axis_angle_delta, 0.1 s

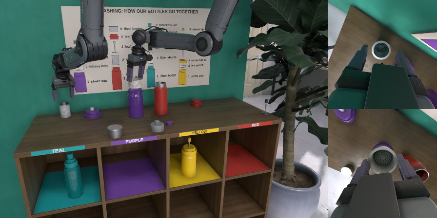R 440 70 1110, 16 13 -98, 62 -79 0, 74. L 538 435 1010, 32 12 -94, 35 -94 0, 74. Base. Camera -792 275 1354, 91 -26 -32, -28 -96 0

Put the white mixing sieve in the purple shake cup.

right position: -0.1 0.1 -0.6; gripper: 6.4
left position: 0.0 0.0 0.0; rotation: 0.80 0.06 -0.59 0.1
